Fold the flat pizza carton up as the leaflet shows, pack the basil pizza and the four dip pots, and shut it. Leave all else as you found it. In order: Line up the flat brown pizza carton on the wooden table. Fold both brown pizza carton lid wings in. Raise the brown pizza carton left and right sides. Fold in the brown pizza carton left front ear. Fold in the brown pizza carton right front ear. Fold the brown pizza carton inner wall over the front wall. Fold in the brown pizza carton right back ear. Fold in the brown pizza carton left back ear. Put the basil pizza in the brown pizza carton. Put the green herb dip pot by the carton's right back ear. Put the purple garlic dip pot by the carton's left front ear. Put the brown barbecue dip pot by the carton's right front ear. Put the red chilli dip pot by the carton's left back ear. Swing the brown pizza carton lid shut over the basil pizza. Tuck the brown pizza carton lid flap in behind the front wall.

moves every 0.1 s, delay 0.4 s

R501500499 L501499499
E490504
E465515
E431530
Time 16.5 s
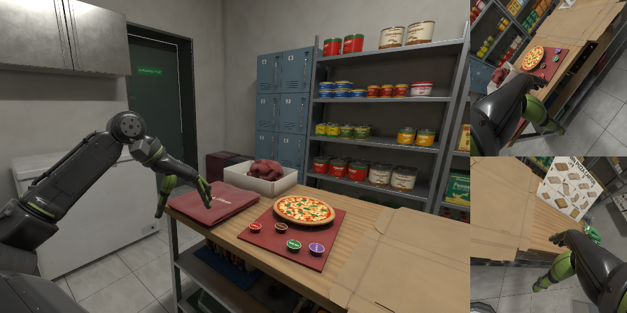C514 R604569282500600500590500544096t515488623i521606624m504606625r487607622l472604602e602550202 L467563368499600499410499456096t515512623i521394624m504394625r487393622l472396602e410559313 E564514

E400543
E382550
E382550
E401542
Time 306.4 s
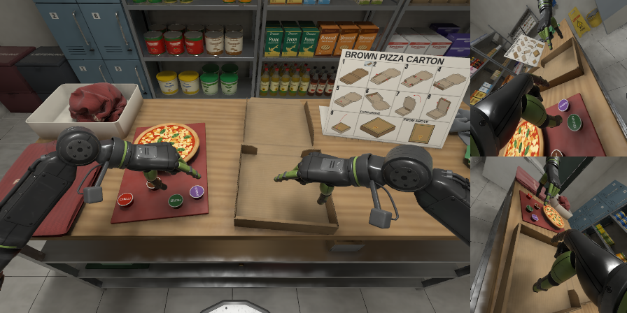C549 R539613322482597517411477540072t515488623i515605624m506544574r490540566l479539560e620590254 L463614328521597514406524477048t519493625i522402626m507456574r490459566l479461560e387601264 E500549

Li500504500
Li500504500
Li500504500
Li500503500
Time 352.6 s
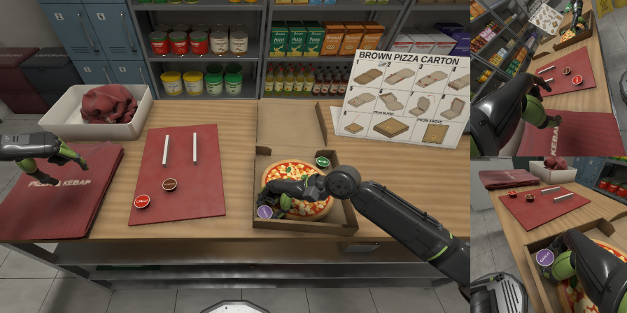C549 R521640321461586468436500577019t515523624i515569625m507545563r490542556l478541551e608602263 L398606329516598509415518450039t518492624i521419626m507456574r490459566l479461560e366554242 E500549

Rt500498500i500502500
Rt500496500i500504500
Rt500492500i500510500m500499503r500499502l500499501
Rm500499507r501497503l501497503
Rt500495500i500505500m500498507r500499506l501498505
Rm500499507r500499504
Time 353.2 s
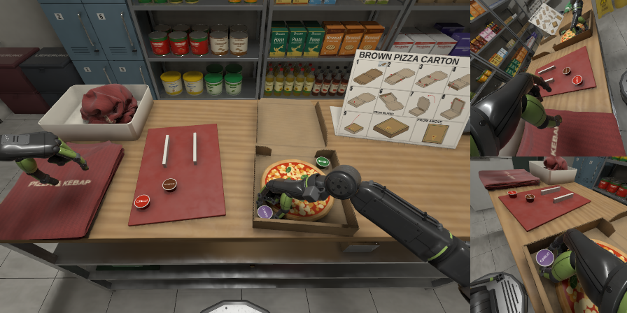C549 R521640321461586468436500577022t515521624i515571626m507545563r490542556l478541551e609602263 L398606329516598509415518450039t518492624i521419626m507456574r490459566l479461560e366554242 E500549

Rm500500505r500500503
Rr500500502l500501503
Rr500500502
Rm500500501r500500502l500500503
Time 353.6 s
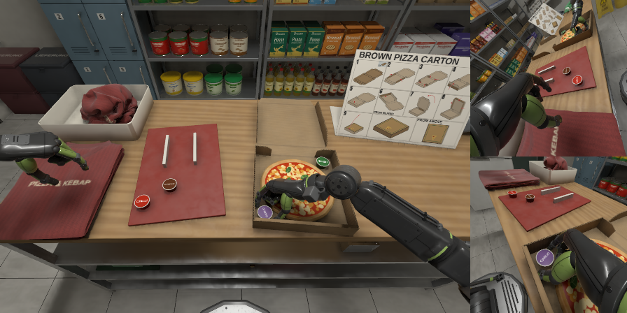C549 R521640321461586468436500577033t515514624i515579626m507543569r490540561l479539555e609602263 L398606329516598509415518450039t518492624i521419626m507456574r490459566l479461560e366554242 E500549

Rr500500502
R501490499r500500502 Lt497497500i494501499
R501474499 Lt497492500i494505499m500500498r500500499l500500498
R504463500501499500500t500501500 L503499499t497497500i495501499m499500500r500501500l501500500
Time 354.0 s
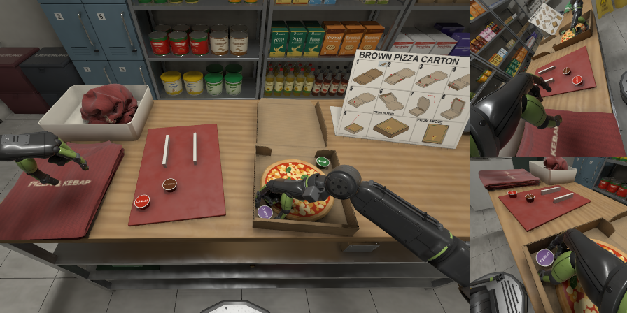C549 R521640321461586468436500577033t515514624i515579626m507544574r490540564l479540558e609602263 L398606329516598509415518450039t518492624i521419626m507456574r490459566l479461560e365554242 E500549

R511463501502499499500 L507501500499500500500i498497500
R522469501503498498500 L514504503496499499500r500500501l500500501
R535476502506497498500 L521507506493498498500m500500501
R545482503508495497500 L528508507492498498500
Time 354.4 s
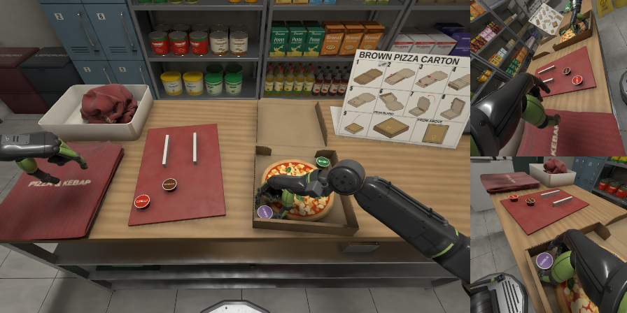C549 R522631321461587468436499576033t515514624i515579626m507543574r490540566l479539559e610599265 L398606329516598509415518450033t515487624i516422625m506456573r490459565l479461559e366554242 E500549

R551486504509494497500 L532510508491498498500
R554487504509494497500 L534511509491498497500
R554488504509495496500 L534511509491498497500
R554488504509495496500 L533511508490497497500e508509525
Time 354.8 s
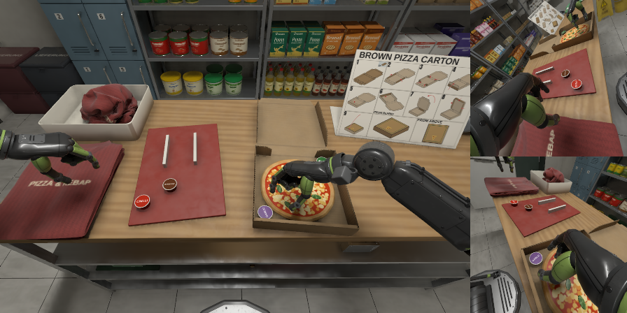C549 R535620322466591474432495573032t515514624i515579626m507543574r490540566l479539559e618590261 L406609331518598500416515447036t515489624i515418625m506457574r490460566l478461560e366557247 E500549

R554488504509494496500 L532511508490497497500e509508525
R555488504510494496500 L533511509491497497500e511509527
R554488504510494496500 L533512509491498497500
R554488503509495496500 L533511509490498497500
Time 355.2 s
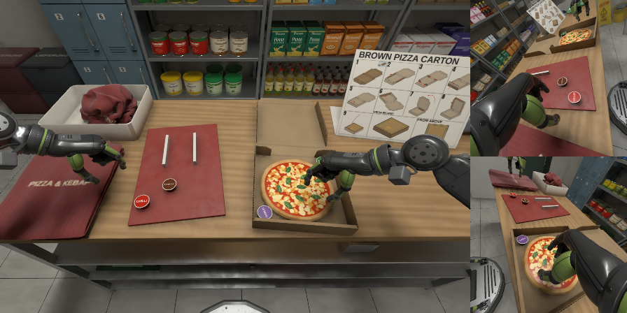C549 R558615325473595485426490567032t515514624i515579626m507543574r490540566l479539559e627579252 L420615334522597487419511443036t515489624i515418625m506457574r490460566l478461560e369562258 E500549

R554488503509495496500 L533512508490498497500
R554488504510494496500 L533512508491497497500
R554489503510494495500 L532512508491497497500
R542491502507496496500 L525509506493498497500
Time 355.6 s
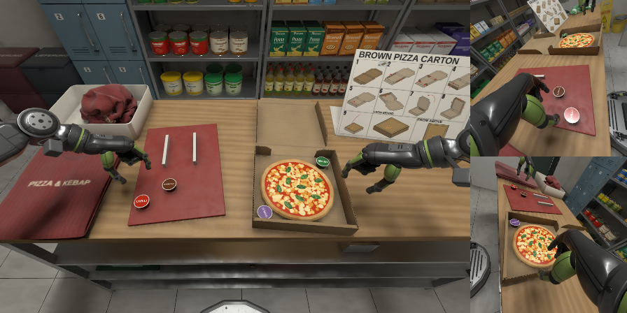C549 R582610327479598496420485559032t515514624i515579626m507543574r490540566l479539559e631568244 L434620338527593473421505439036t515489624i515418625m506457574r490460566l478461560e374566269 E500549

R519495500503498498500 L511504503
R503498499 L501500500
L498499498500500500500
hold
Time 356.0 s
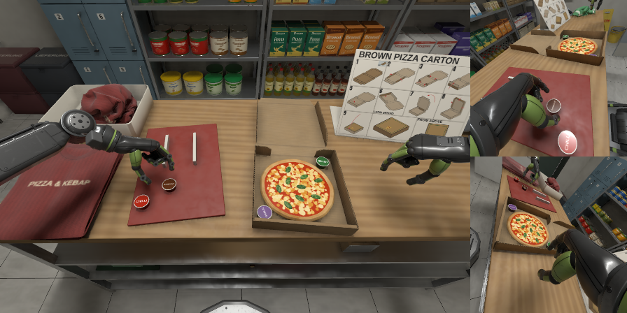C549 R604606329484598508415482550032t515514624i515579626m507543574r490540566l479539559e632562241 L448625341532587462424500436036t515489624i515418625m506457574r490460566l478461560e381571279 E500549

hold
L500499500
hold
R498499499
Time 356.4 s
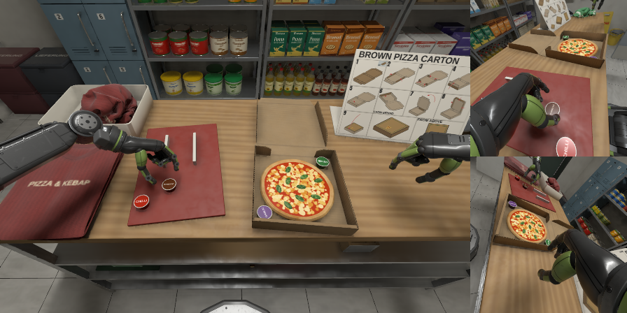C549 R605606329485598509415482550032t515514624i515579626m507543574r490540566l479539559e632562242 L448625341532587462424500435036t515489624i515418625m506457574r490460566l478461560e381571279 E500549

hold
hold
hold
L499510499
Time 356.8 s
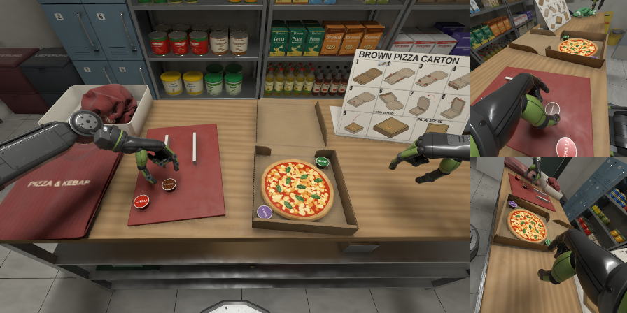C549 R604606329485598509415482550032t515514624i515579626m507543574r490540566l479539559e632562242 L448625341532587462424500435036t515489624i515418625m506457574r490460566l478461560e381571279 E500549

L499521500e504506503
L500524500
R499499499 L500519500
L499517499
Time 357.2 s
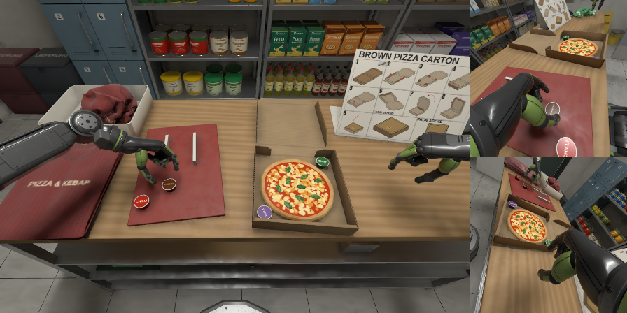C549 R604606329485598509415482550032t515514624i515579626m507543574r490540566l479539559e632562242 L448626341532587462424500435036t515489624i515418625m506457574r490460566l478461560e382572279 E500549

L499514499
L499508499
hold
hold
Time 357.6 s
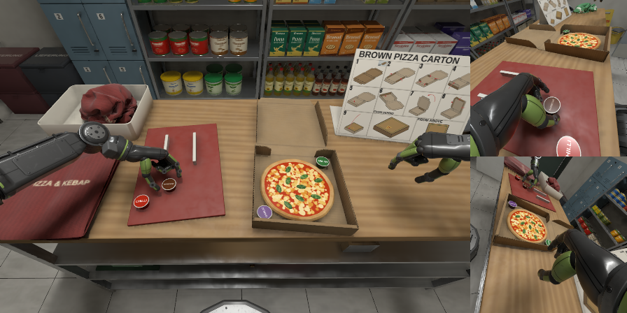C549 R604606329485598509415482550032t515514624i515579626m507543574r490540566l479539559e632562242 L448636341532586462424500435036t515489624i515418625m506457574r490460566l478461560e384575280 E500549

L500499499
hold
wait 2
L500499499
hold
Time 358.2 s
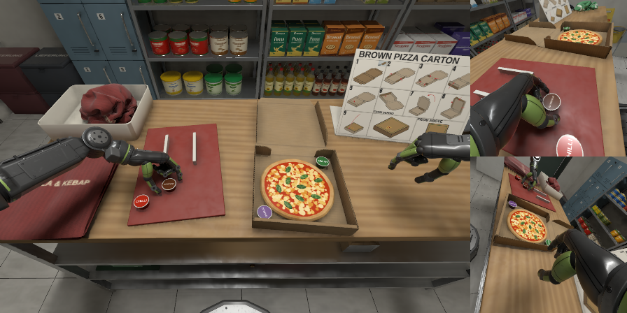C549 R604606329485598509415482550032t515514624i515579626m507543574r490540566l479539559e632562242 L448638341532587462424500435036t515489624i515418625m506457574r490460566l478461560e384576280 E500549

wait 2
Lt500494500i500505500
hold
Li500505500
Lt500496500i500505500
Lt500497500i500505500
Lt500497500i500505500
Lt500496500i500504500
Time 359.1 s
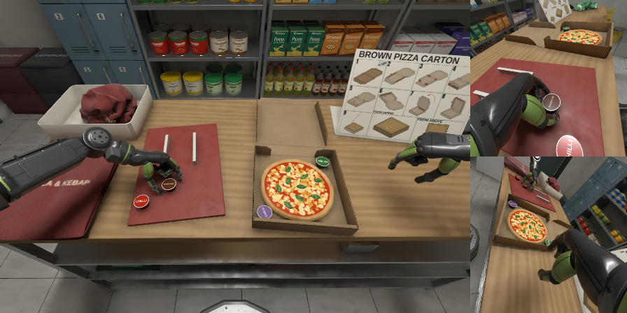C549 R604606329485598509415482550032t515514624i515579626m507543574r490540566l479539559e632562242 L448638341532587462424500435030t515484624i515422625m506457574r490460566l478461560e384576280 E500549

Lt500496500i500504500
Lt500496500i500504500
Lt500499500i500501500
Lt500496499i500505499m500500499r500500499l500500499
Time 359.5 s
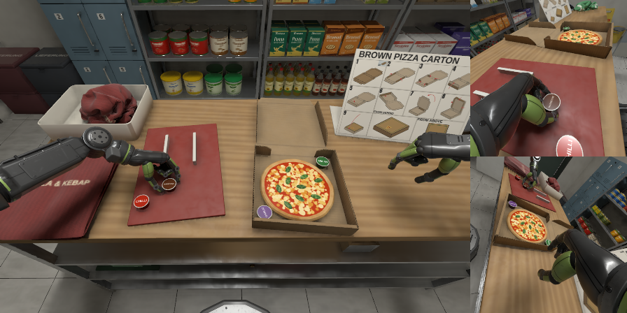C549 R604606329485598509415482550032t515514624i515579626m507543574r490540566l479539559e632562242 L448638341532587462424500435023t515480624i515427625m506457574r490460566l478461560e384576280 E500549

Lt501493498i501508498m500500497r500500497l501500497
hold
Lt501492499i501509499m500500497r500500497l501499497
Lm500500497r500500497l501499497
Lt501491499m500500497
Li501508498m500500497r500500497l500500498
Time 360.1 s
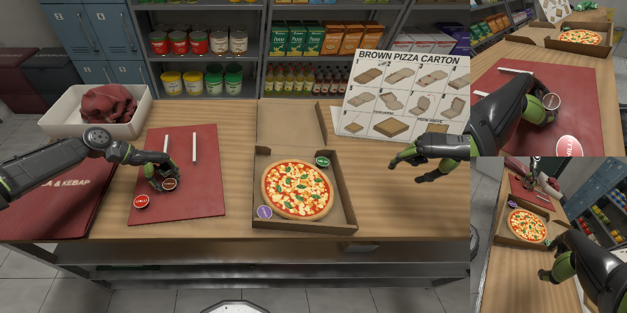C549 R604606329485598509415482550032t515514624i515579626m507543574r490540566l479539559e632562242 L448638341532587462424500435020t515478624i515430625m506457572r490460564l479461558e384576280 E500549

L500489499i501509498m500500497r500500497l500500498
L500472499t500491498m500500497l500500498
L505463499t500490498m500500497r499499497l500499498
L513467496m500500497
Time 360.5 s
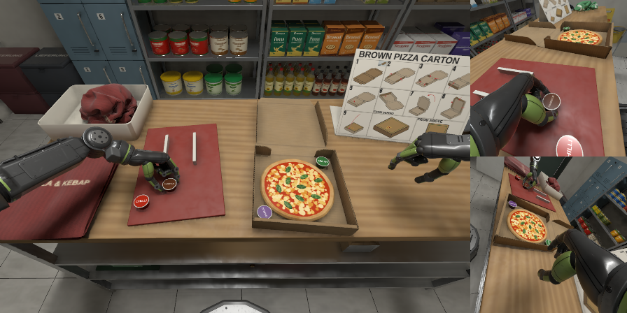C549 R604606329485598509415482550032t515514624i515579626m507543574r490540566l479539559e632562242 L448638341532587462424500435019t515478624i515430626m506457569r491460561l479460555e384576280 E500549

L526477493t501490498i501510498m500499498l500499499e502490507
L539488491m500499498r500499499l500499499e506494510
L548495489m500499499e511499514
L552498488t501489498r500498499e514502516
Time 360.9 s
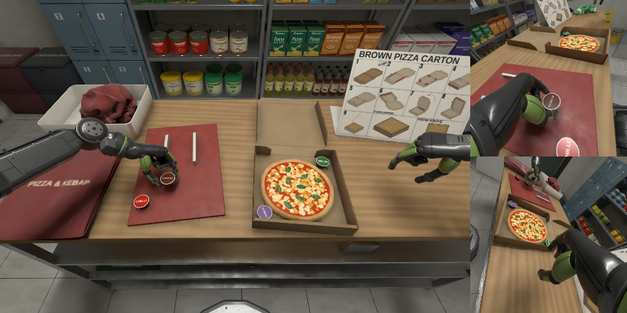C549 R604606329485598509415482550032t515514624i515579626m507543574r490540566l479539559e632562242 L450627341532587462424500435019t515478624i515430625m506456565r490459558l479460552e382572280 E500549

L552499487500500499500e517502518
L552499487e520501520
L552498487e523499522
L551498488
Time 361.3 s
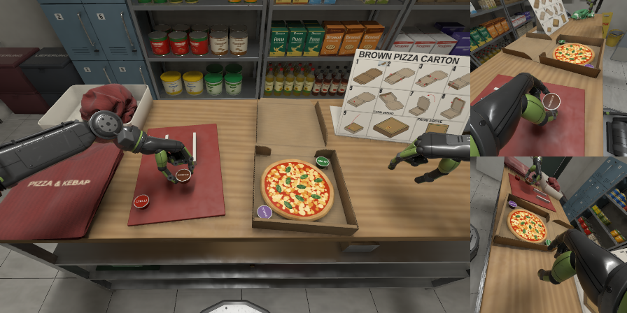C549 R604606329485598509415482550032t515514624i515579626m507543574r490540566l479539559e632563242 L467623338532587462424500435020t515477624i515430625m506455563r490458556l478458551e386570285 E500549

L551498488
L551499488
L551499487
L551498487
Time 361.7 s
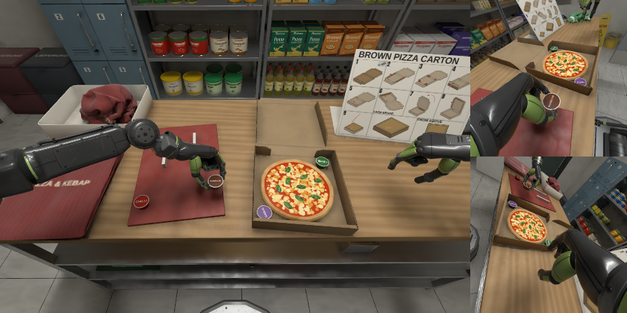C549 R604606329485598509415482550032t515514624i515579626m507543574r490540566l479539559e632562242 L490623332532586462424500435020t515477624i515430625m506455563r490457556l478458551e396570294 E500549

L552498487e542498520
L552498487e543496518
L551498488
L550499488
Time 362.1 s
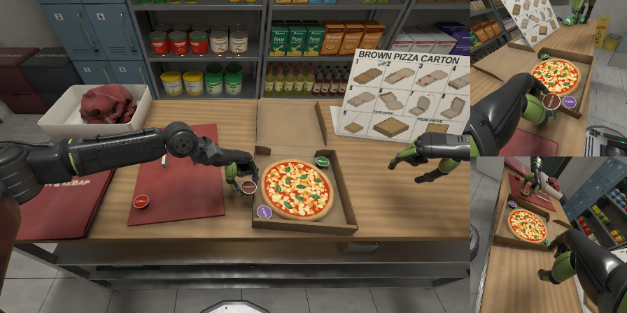C549 R604606329485598509415482550032t515514624i515579626m507543574r490540566l479539559e632562241 L512623328532586462424500435020t515477624i515430625m506455563r490457556l478458551e410571303 E500549

L550499487
L551498487
L550499487500500499500e550502502
L548500488e548508497
